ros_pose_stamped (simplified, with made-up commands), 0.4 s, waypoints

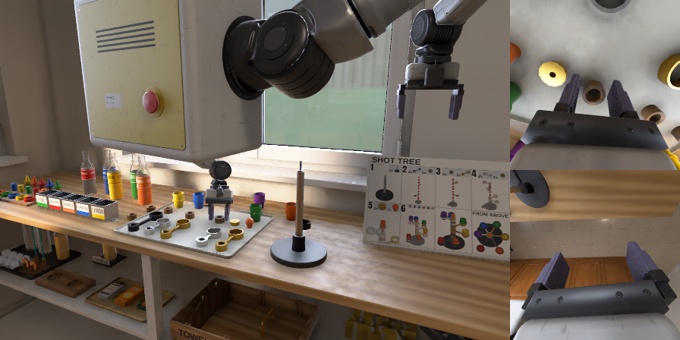R 398 -364 1238, 0 0 -100, 34 -94 0, 94. L 452 307 827, -23 -14 -96, -52 86 0, 47. Base. Camera -432 -508 1294, 78 58 -23, 59 -81 0
right_pose: {position: {x: 0.3978, y: -0.3644, z: 1.2380}, orientation: {x: 0.985, y: 0.173, z: 0.000, w: 0.001}}
right_gripper: {position: 0.0940}
left_pose: {position: {x: 0.4516, y: 0.3066, z: 0.8274}, orientation: {x: 0.265, y: -0.955, z: 0.035, w: 0.129}}
left_gripper: {position: 0.0470}
base: {forward: 0.0000, left: 0.0000, turn_left: 0.000}

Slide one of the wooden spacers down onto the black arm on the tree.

right_pose: {position: {x: 0.3980, y: -0.3648, z: 1.2380}, orientation: {x: 0.985, y: 0.173, z: 0.000, w: 0.001}}
left_pose: {position: {x: 0.4516, y: 0.3066, z: 0.8224}, orientation: {x: 0.266, y: -0.955, z: 0.035, w: 0.128}}
left_gripper: {position: 0.0330}
base: {forward: -0.0001, left: 0.0001, turn_left: -0.001}
